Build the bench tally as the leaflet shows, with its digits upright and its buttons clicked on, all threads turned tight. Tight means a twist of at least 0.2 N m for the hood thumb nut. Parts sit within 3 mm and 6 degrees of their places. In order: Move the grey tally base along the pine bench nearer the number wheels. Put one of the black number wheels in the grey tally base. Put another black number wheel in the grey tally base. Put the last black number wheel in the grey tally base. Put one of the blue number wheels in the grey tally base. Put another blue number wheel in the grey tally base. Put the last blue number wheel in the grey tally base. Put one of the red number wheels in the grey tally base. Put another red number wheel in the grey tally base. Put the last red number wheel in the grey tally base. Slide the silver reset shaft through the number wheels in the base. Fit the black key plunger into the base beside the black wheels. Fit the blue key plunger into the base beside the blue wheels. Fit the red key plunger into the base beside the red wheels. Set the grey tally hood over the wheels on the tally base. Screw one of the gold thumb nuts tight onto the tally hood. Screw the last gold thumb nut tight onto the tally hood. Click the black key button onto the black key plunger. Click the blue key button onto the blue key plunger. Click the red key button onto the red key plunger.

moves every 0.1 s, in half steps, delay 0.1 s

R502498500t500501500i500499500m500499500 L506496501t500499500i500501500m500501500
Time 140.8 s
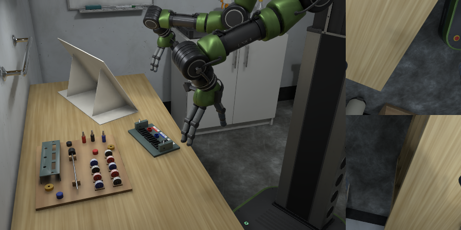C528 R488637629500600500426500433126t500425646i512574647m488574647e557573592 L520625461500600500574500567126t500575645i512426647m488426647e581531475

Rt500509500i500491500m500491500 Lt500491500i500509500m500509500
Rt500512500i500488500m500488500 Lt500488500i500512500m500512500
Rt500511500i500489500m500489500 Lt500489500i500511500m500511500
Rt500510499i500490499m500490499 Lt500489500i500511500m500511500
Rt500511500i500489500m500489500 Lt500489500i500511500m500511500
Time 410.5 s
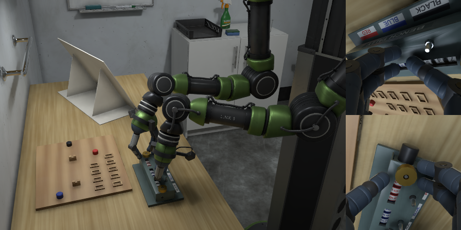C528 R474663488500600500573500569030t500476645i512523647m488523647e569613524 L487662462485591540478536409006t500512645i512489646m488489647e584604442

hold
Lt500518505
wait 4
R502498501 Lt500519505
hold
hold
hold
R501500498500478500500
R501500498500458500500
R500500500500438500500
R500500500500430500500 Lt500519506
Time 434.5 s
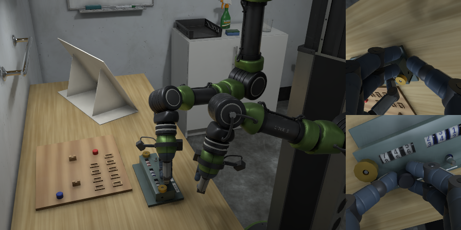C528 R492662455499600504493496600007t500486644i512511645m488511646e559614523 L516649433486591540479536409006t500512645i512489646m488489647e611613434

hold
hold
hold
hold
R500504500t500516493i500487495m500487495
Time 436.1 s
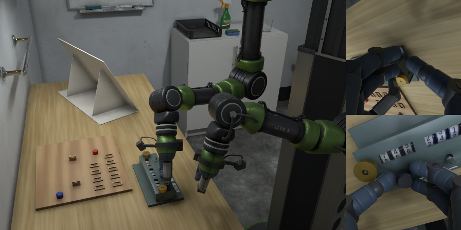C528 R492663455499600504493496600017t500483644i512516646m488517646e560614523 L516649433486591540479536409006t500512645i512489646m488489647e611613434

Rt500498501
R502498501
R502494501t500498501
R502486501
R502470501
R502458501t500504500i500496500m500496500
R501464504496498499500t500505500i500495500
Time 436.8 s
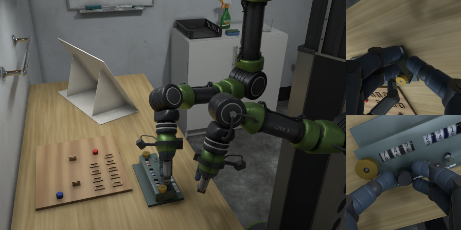C528 R492661455499600504494496600020t500480646i512518647m488518646e559614523 L516649433486591540479536409006t500512645i512489646m488489647e611613434

R500478506492500498500t500505500i500495500m500496500
Rt500505500i500495500m500495500
Rt500505500i500495500
Rt500505500i500495500m500495500
R502498501t500505500i500495500m500495500
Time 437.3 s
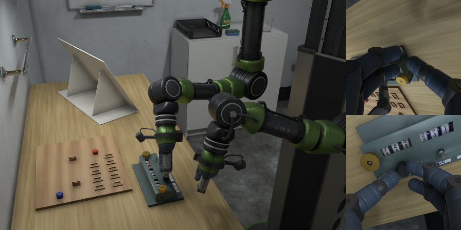C528 R492657456500600500493500600006t500488646i512510647m488511646e560614523 L516649434486591540479536409006t500512645i512489646m488489647e611613434

Rt500505500i500495500m500495500
R502500501t500505500i500496500m500495500
R502504501t500504499i500497499m500497499
R502510501t500511495i500491496m500492497
R502514501t500517490i500485493m500487493
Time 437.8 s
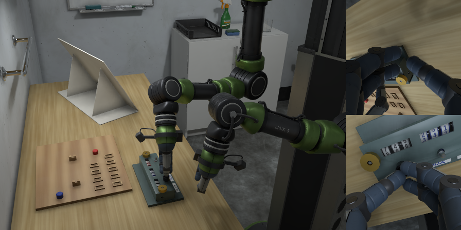C528 R492657456500600500493500600000t500495645i512505647m488505646e560614523 L516649433486591540479536409006t500512645i512489646m488489647e611613434

R502516501t500520488i500483492m500484492
R502516501t500512493i500489495m500490495
R504518501t500511494m500491496
R504522501t500519488i500484491m500485492
R504524501m500484492
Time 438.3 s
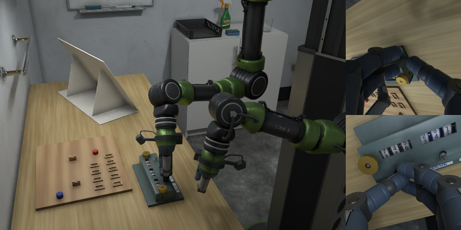C528 R492659456500600500493500600000t500498643i512502645m488503645e560613523 L516649434486591540479536409006t500512645i512489646m488489647e611612434

hold
hold
R502512501
R502500501
R502490501
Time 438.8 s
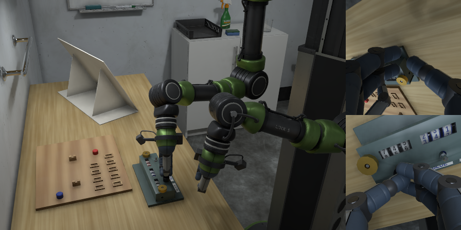C528 R492659456500600500493500600000t500499642i512501644m488502644e560614523 L516649434486591540479536409006t500512645i512489646m488489647e611613434

R502482499
R502482499
R504484501
hold
hold
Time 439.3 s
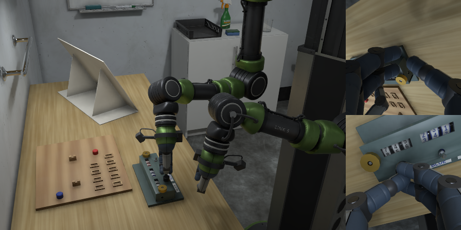C528 R492657456500600500493500600000t500499642i512501645m488502645e560614523 L516649433486591540479536409006t500512645i512489646m488489647e611613434

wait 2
R501500496t500515491i500487493m500488493
R502500492t500501497i500500498m500500498
Rt500485502i500514502m500514502
Rt500480503i500517502m500517502
Ri500516502m500516502
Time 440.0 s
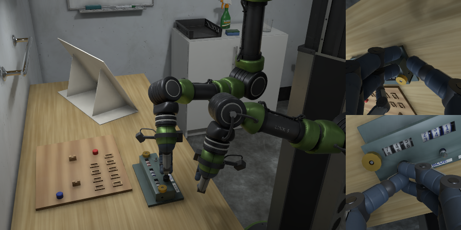C528 R492657455500600500493500600000t500492643i512507645m488508645e560614523 L516649433486591540479536409006t500512645i512489646m488489647e611613434

Rm500509501
Rt500497500
R502500501m500501500
R502508501
R502520501t500501500i500499500m500499500
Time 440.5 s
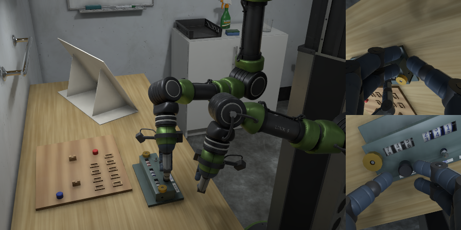C528 R492657455500600500493500600024t500479645i512520646m488520647e560614523 L516649433486591540479536409006t500512645i512489646m488489647e611613434

R502528501
R502530501
hold
R502512501
hold
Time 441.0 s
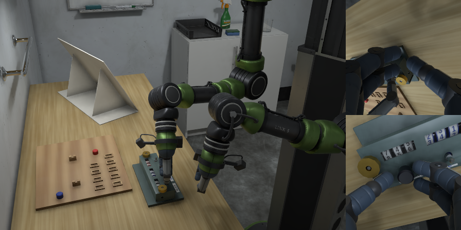C528 R492662455500600501493499600022t500480645i512519646m488519647e560614523 L516649433486591540479536409006t500512645i512489646m488489647e611613434

Rt500503500i500496500m500496500
Rt500504500m500495500
Ri500495500m500495500
Rt500504500i500495500m500495500
Rt500504500i500495500m500495500
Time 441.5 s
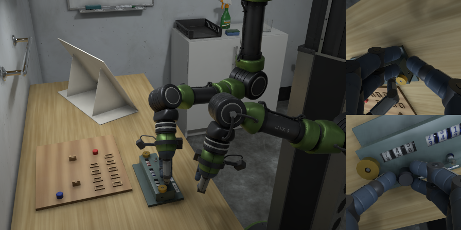C528 R492662455500600500493500600014t500483645i512515646m488515647e560614523 L516649433486591540479536409006t500512645i512489646m488489647e611613434

Ri500498500m500499500
Rt500502499i500498499m500497499
Rt500506497i500494497m500494497
Rt500511495i500491496m500490496
Ri500491496m500490496
Ri500491497
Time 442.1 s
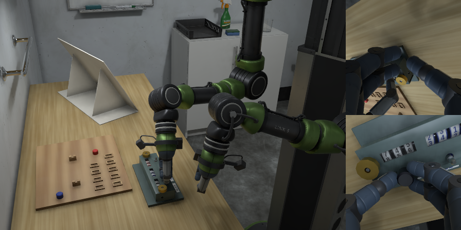C528 R492662455500600501493499600009t500487644i512512646m488512646e560614523 L516649433486591540479536409006t500512645i512489646m488489647e611613434

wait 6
R502496501
R502494501
R502492501
R502492501
hold
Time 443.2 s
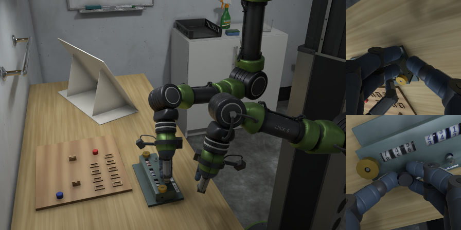C528 R492662455500600501493499600009t500486644i512512646m488512646e560614523 L516649433486591540479536409006t500512645i512489646m488489647e611613434

hold
R502498501
hold
hold
hold
R502498501
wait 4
R502496501t500504498i500496498m500496498
R502494501t500499500i500501500m500501500
R502492499t500498500i500502500m500502500
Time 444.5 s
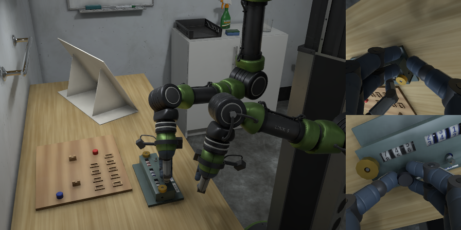C528 R492662455500600501493499600009t500486644i512512646m488512646e560613524 L516649433486591540479536409006t500512645i512489646m488489647e611613434

Rt500498500i500503500m500503500
Rt500498500i500503500m500503500
Rt500498500
Rt500500499
Rt500501500i500502500m500502500
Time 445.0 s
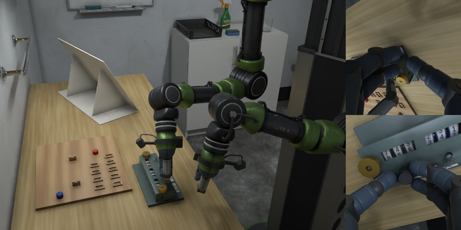C528 R492661455500600500493500600017t500482645i512516647m488516647e560613523 L516649433486591540479536409006t500512645i512489646m488489647e611613434

Rt500499501
Rt500498501i500502500
R502496501m500501500
R502490501t500498500m500501500
R494480500i500501500m500501500
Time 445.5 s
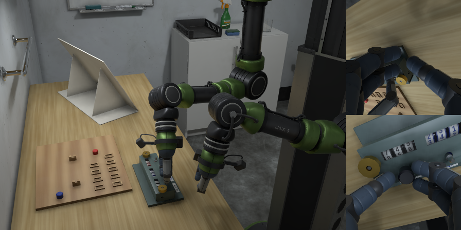C528 R492661455500600500493500600020t500481645i512518647m488518647e560614523 L516649433486591540479536409006t500512645i512489646m488489647e611613434

R480466498500504500500
R450458494500512500500
R414454488500520500500
R383460486500526500500
R366470483500532500500
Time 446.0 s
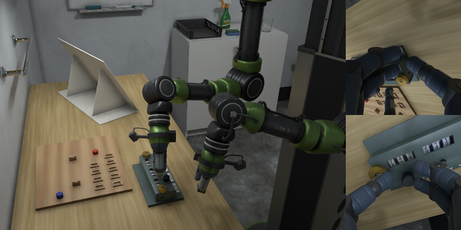C528 R483654454500600500500500600022t500480645i512519647m488519647e551614517 L516649433486591540479536409006t500512645i512489646m488489647e611613434

R357480483499534502500
R355488483499534502500
R353492482499534502500
R353496482499534502500
R353500482499534502500
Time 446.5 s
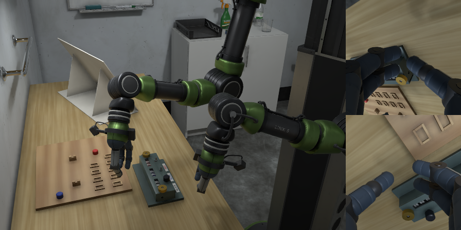C528 R454651450501600500523500597022t500480645i512519647m488519647e530610507 L516649433486591540479536409006t500512645i512489646m488489647e612613434

R356508481499534502500
R360520482501534502500
R364536483501534502500
R380546485499530502500
R404550488499526502500
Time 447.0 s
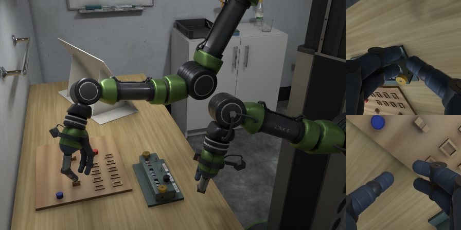C528 R425656446501600500545499589022t500480645i512519647m488519647e509599498 L516649434486591540479536409006t500512645i512489646m488489647e612613434

R436538492499518502500
R466522495
hold
hold
hold
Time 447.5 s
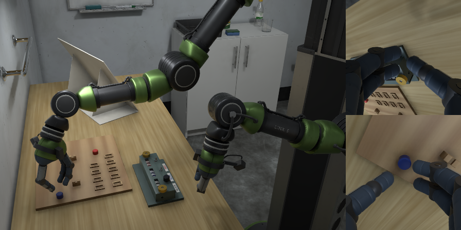C528 R414662445501600500554499584022t500480645i512519647m488519647e501593495 L516649434486591540479536409006t500512645i512489646m488489647e612613434

hold
hold
hold
R502518501
R502534501499502502500
R502548501
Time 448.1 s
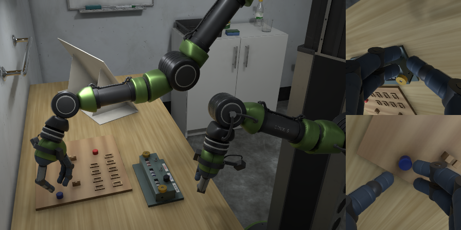C528 R414663445500600500554500584022t500480645i512519647m488519647e501593495 L516649434486591540479536409006t500512645i512489646m488489647e612613434

R502548501
R502536501
hold
hold
Rt500503500i500496500m500496500
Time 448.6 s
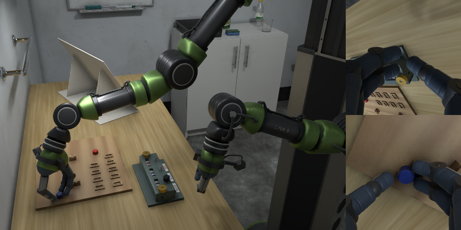C528 R413671445500600500555500584022t500480645i512519647m488519647e499592494 L516649434486591540479536409006t500512645i512489646m488489647e612613434

Rt500504500i500495500m500495500
hold
R502500499t500504500i500495500m500495500
Rt500504500i500495500m500495500
Rt500499500i500495500m500495500
